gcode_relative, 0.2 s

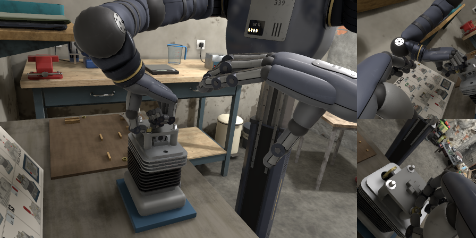R 543 -22 1056, -1 1 -100, -99 13 2, 3, tips 17 33 107, 18 59 108, 6 43 74, -10 40 66, -21 39 59. L 594 197 1166, 3 -65 -76, -4 76 -65, 96, tips 15 12 123, 21 -106 124, 4 -107 125, -13 -107 121, -28 -103 103. Base. Camera 895 335 1286, -72 -58 -36, -65 76 7

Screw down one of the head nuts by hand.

T1 G91 G1 X0.9 Y-0.6 Z-0.3 A-0.4 B-0.3 C-12.2 S0.0
T1 M100 (thumb) 1.1 3.3 -2.2
T1 M100 (index) 1.3 -3.1 -2.9
T1 M100 (middle) 0.0 -0.1 -2.0
T1 M100 (ring) 0.0 0.0 -2.5
T1 M100 (little) 0.6 0.0 -2.5
